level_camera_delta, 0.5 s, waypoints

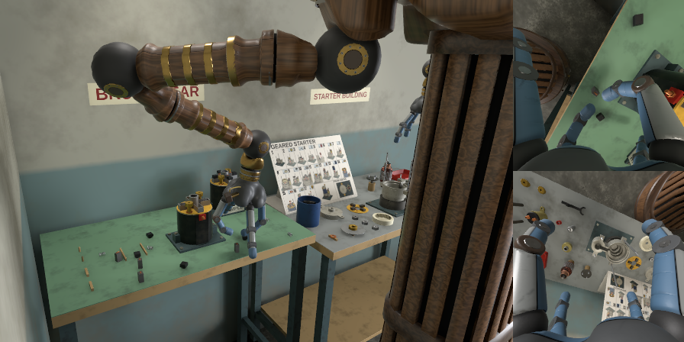R 702 313 1468, 0 100 0, -99 0 -16, 195, tips 0 -110 179, 109 0 179, 0 109 179, -109 0 179. L -46 515 964, -18 98 -7, -92 -20 -33, 24, tips 0 22 163, 143 0 160, 0 -22 163, -145 0 158. Base. Camera 1373, 1 31 95, 100 -3 0

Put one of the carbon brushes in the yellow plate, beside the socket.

R500500500t500500500i500500500m500500500r500500500 L501533500500500499497t500497500i503500498m500503500r499500500 B500500500
